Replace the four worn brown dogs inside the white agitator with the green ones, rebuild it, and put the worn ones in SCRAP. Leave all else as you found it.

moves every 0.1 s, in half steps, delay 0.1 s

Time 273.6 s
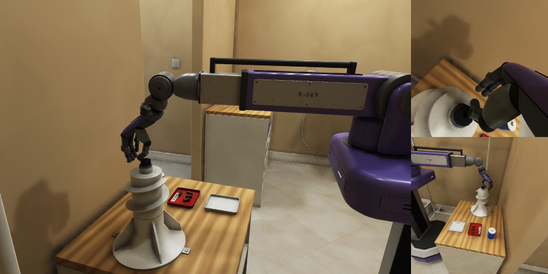C518 R452572425514599496406514530021t514542612i521578623m504578623r488579620l472580607e497518420

R490508467t493467508
R478508481t499464508
R474508496t507464507
R482508513t512468505
R494508527t518476504
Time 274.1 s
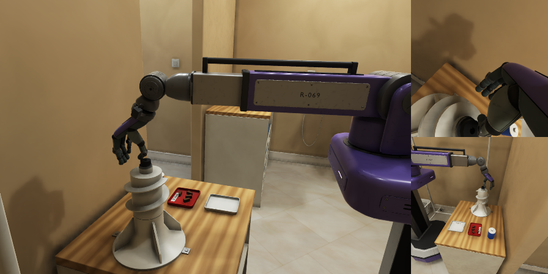C518 R445572423515599496405515528042t500521617i521578623m504578623r488579620l472580607e491518418

R514508531t521484502
R531506526t521488501
R541506508t519489501
R543504489t516488501
R537500470502502510500t514489500
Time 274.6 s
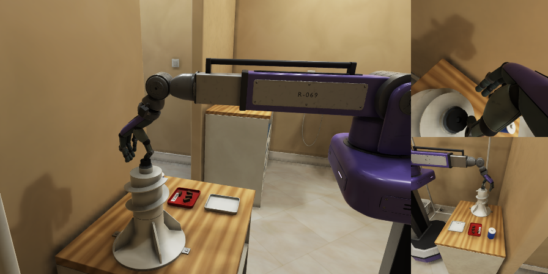C518 R451573428515599496405515528052t514510619i521578623m504578623r488579620l472580607e496519422

R528496459505502515500
R516496473505502511500t504501500
R506498493t492510503
Rt489512503
Rt491511502
